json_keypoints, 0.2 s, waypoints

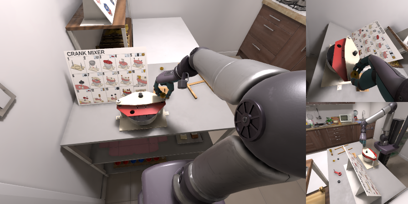R 424 50 170, 0 0 -100, 50 86 0, 20, tips 15 29 125, 24 65 126, 6 62 125, -10 42 57, -21 41 52. Base. Camera 16 145 634, 62 -7 -78, -11 -99 0
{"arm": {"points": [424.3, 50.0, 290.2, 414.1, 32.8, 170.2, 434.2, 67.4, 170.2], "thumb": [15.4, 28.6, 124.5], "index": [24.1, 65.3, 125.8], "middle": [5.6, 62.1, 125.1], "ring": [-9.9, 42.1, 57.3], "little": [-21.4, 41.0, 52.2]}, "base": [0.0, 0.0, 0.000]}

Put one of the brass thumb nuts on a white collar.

{"arm": {"points": [424.2, 49.8, 286.1, 417.7, 39.0, 166.1, 430.4, 60.8, 166.1], "thumb": [16.3, 35.6, 122.9], "index": [23.6, 61.2, 124.7], "middle": [6.4, 59.5, 123.9], "ring": [-10.2, 42.5, 56.8], "little": [-21.0, 41.0, 52.3]}}
